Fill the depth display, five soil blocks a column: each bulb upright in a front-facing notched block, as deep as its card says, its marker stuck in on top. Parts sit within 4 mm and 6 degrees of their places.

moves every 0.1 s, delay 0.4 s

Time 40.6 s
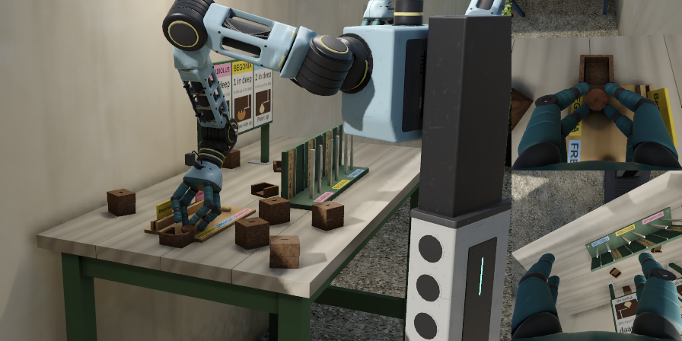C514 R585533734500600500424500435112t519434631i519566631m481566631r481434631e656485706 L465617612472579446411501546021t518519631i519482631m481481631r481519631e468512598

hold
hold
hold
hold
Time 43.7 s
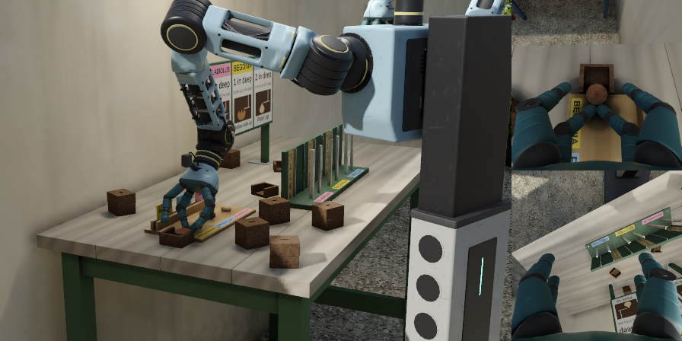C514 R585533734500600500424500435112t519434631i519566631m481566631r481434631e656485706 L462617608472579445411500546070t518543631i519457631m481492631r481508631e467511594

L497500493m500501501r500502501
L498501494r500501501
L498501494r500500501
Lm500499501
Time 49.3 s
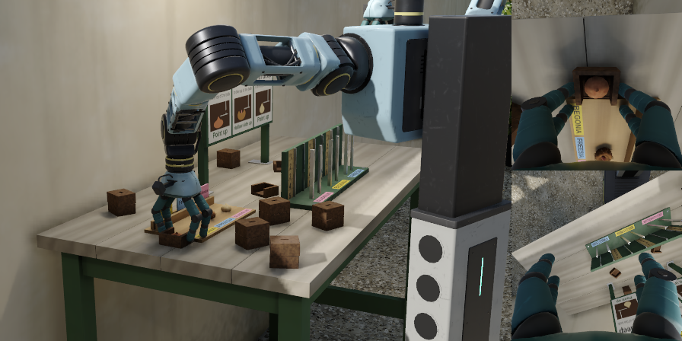C514 R584533734500600500424500435112t519434631i519566631m481566631r481434631e656485706 L460620604500600500411500546052t518533631i519466631m481457631r481542631e484525543

hold
hold
L501494500
L502487500e504501496
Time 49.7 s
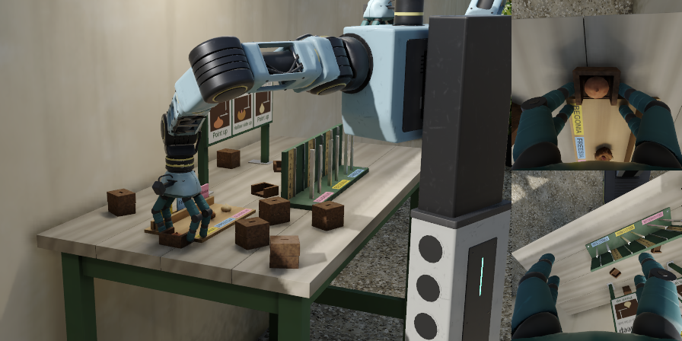C514 R584533734500600500424500435112t519434631i519566631m481566631r481434631e656485706 L460620604500600500411500547052t518533631i519466631m481457631r481542631e486529541

L504478504500501500500
L510472509500505500500
L523469523500512500500
L536470535500520500500
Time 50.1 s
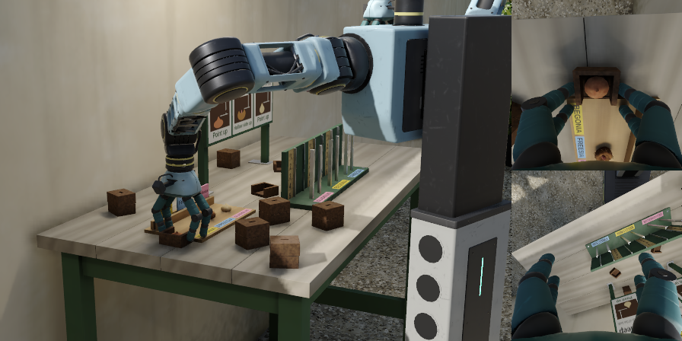C514 R584533734500600500424500435112t519434631i519566631m481566631r481434631e656485706 L460619604500600500411500546052t518533631i519466631m481457631r481542631e486529541

L547470547500527500500
L552469552501530500500
L555468554501531499500
L556468554501531499500
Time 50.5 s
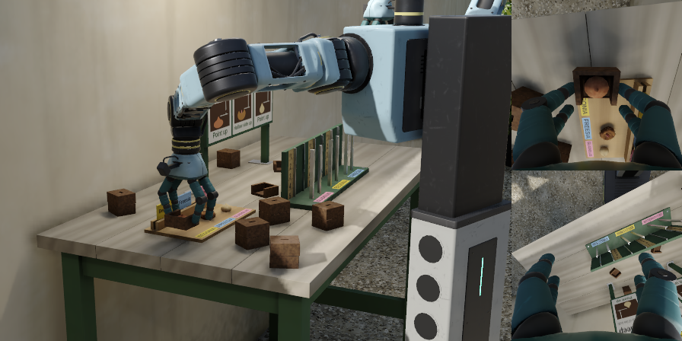C514 R584533734500600500424500435112t519434631i519566631m481566631r481434631e656485706 L465610608499600500416500554052t518533631i519466631m481457631r481542631e487529539

L556469554500532499500e461511563
L556469554501532499500
L555468554501532499500
L556469554501531499500
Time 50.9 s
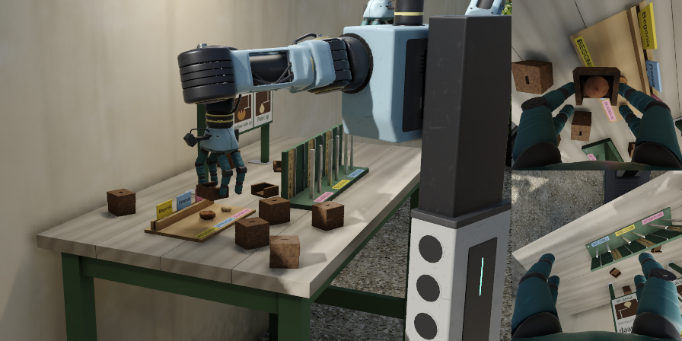C514 R584533734500600500424500435112t519434631i519566631m481566631r481434631e656485706 L482599626499600500439499579052t518533631i519466631m481457631r481542631e479532548

L557471555501532499500
L558475556501532499500e503493597
L559481557501533499500
L558486556501533499500
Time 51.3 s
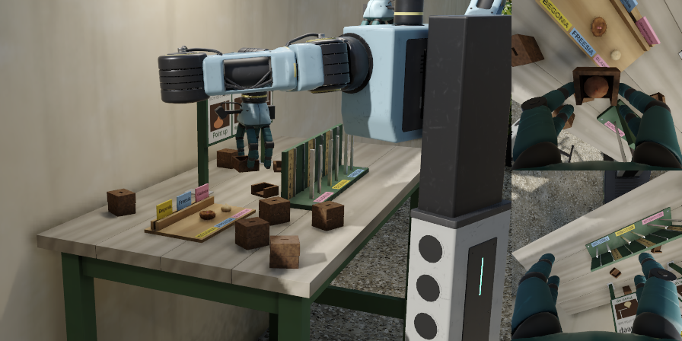C514 R584533734500600500424500435112t519434631i519566631m481566631r481434631e656485706 L504587647500600501478499597052t518533631i519466631m481457631r481542631e465535581

L554492551501530499500
L547496543501526499500
L534498531501519499500
L522500520502513499500
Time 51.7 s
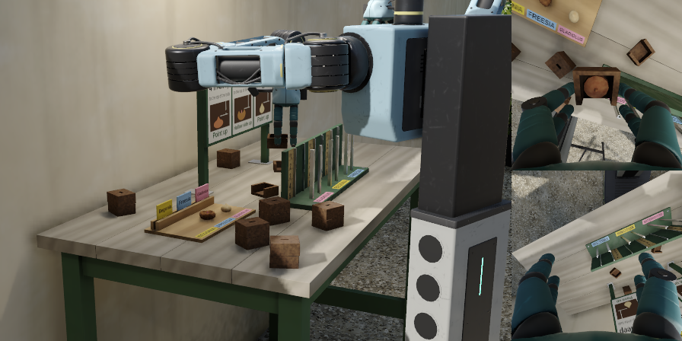C514 R585533734500600500424500435112t519434631i519566631m481566631r481434631e656485706 L523579667500600501517499599052t518533631i519466631m481457631r481542631e468533614

L511505510
L505510504
L502510500
L500508499
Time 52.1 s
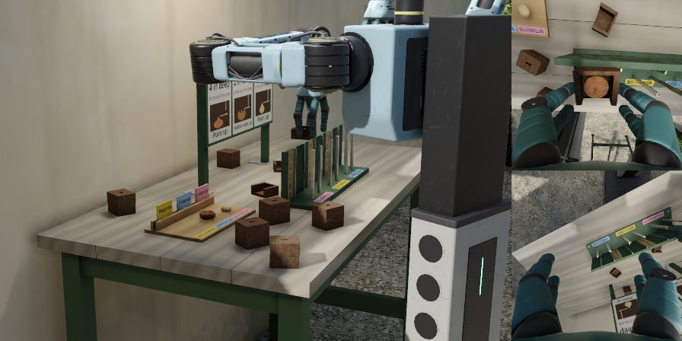C514 R585533735500600500424500435112t519434631i519566631m481566631r481434631e656485706 L537578679501600500542500591052t518533631i519466631m481457631r481542631e478532631

L500505499
hold
hold
hold
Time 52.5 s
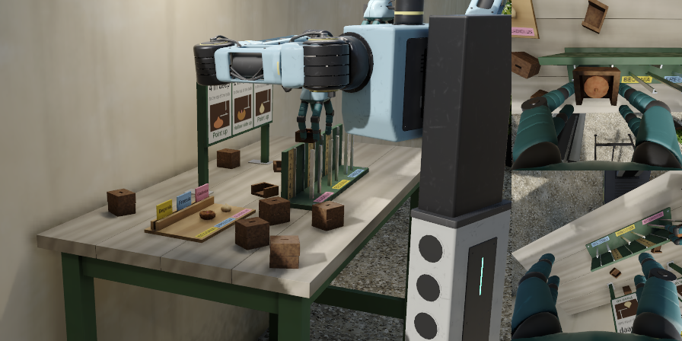C514 R585533734500600500424500435112t519434631i519566631m481566631r481434631e656485706 L538581681501600501543498590052t518533631i519466631m481457631r481542631e478534632

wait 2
Lt501499501i500503500m500492500r500509500
Lt501498501i500505500m500491500
Li500506500m500485498r500515498
Lt500495501i500508500m500485497r500515497
Lt500493500i500509499m500485496r500515496
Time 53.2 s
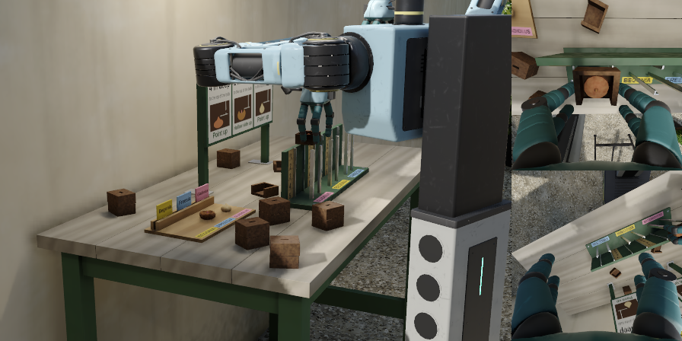C514 R585533734500600500424500435112t519434631i519566631m481566631r481434631e656485706 L538582681501600501543498590052t518533631i519466631m481457631r481542631e478534632

Lt499492498i500510498m500486495r500515495
Lt499491497m500488496r500512496
Lt499491496m500491497r500509497
Lt499491496i500511498m500494498r500507498
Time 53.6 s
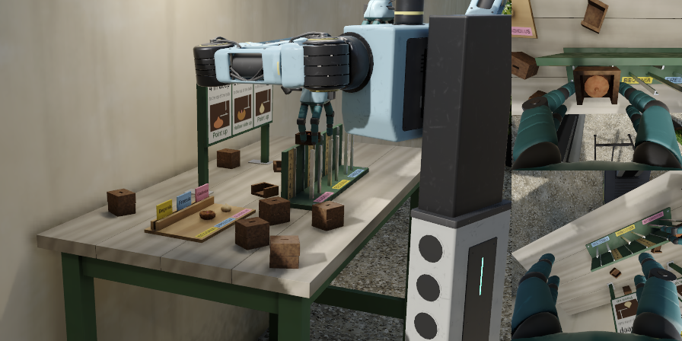C514 R585533734500600500424500435112t519434631i519566631m481566631r481434631e656485706 L538582681501600501543498590053t519534632i519466632m481444630r481556630e478534632

hold
hold
hold
hold
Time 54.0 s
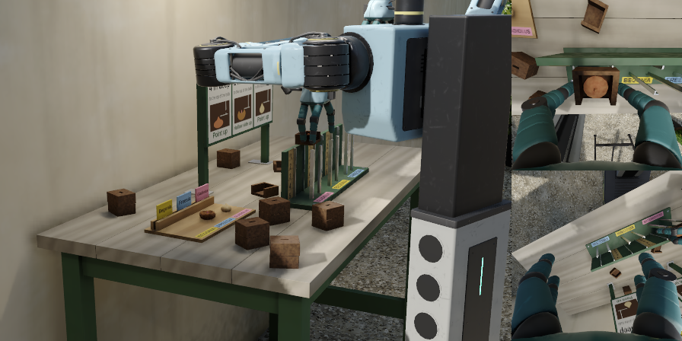C514 R585533734500600500424500435112t519434631i519566631m481566631r481434631e656485706 L538582681501600501543498590052t518532631i519465631m481429626r481570626e478534632

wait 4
L500501498497499499500
L500502497494499498500
L500504497493498498500
L500506498
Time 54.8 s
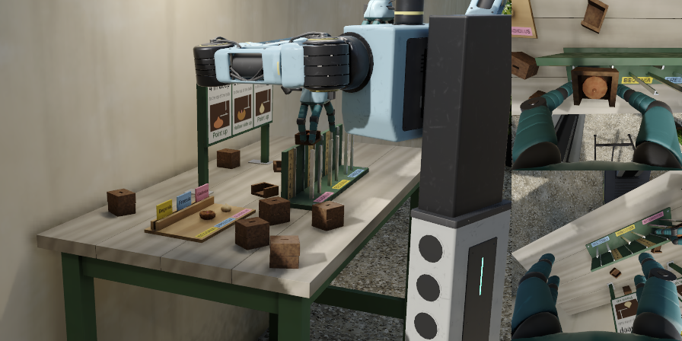C514 R585533734500600500424500435112t519434631i519566631m481566631r481434631e656485706 L538582681501600501543498590051t517531629i519464631m481426625r481575625e478534632

L499506499498499501500
L498506499
L499505498501500503500
L500506498503500505500
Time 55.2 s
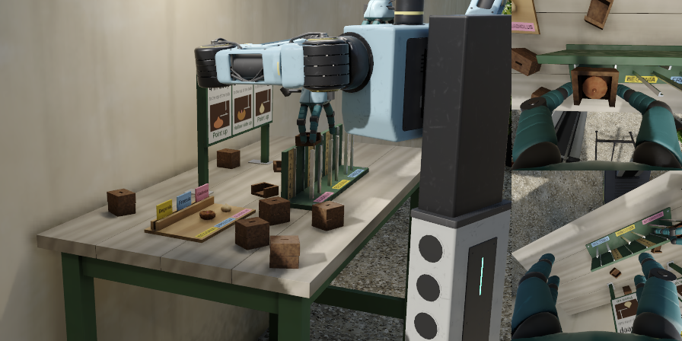C514 R585533734500600500424500435112t519434631i519566631m481566631r481434631e656485706 L538583680503600495542503591051t517531629i519464631m481426625r481575625e479535632

L501506498503500505500
L501505498502500505500
L501503498
hold
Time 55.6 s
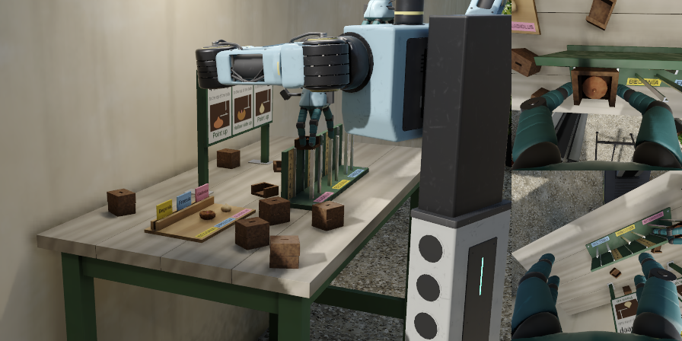C514 R585533734500600500424500435112t519434631i519566631m481566631r481434631e656485706 L538586680500600495541504591051t517531629i519464631m481426625r481575625e480536633

L500500499501500500500
hold
hold
L500504498500500502500
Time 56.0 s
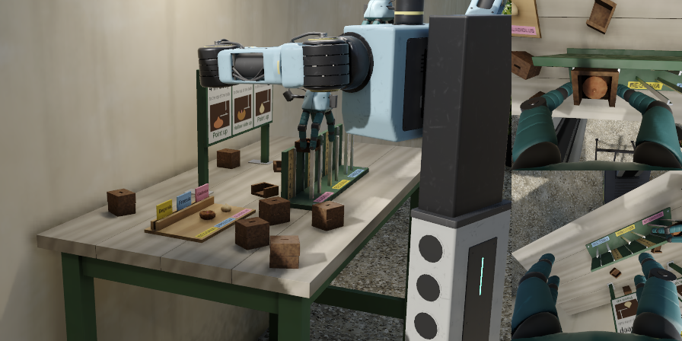C514 R585533734500600500424500435112t519434631i519566631m481566631r481434631e656485706 L538587680496600497541505591051t517531629i519464631m481426625r481575625e480535634

L501508498499501504500
L501510498501501508500
L501510498504500513500
L502509498508500518500
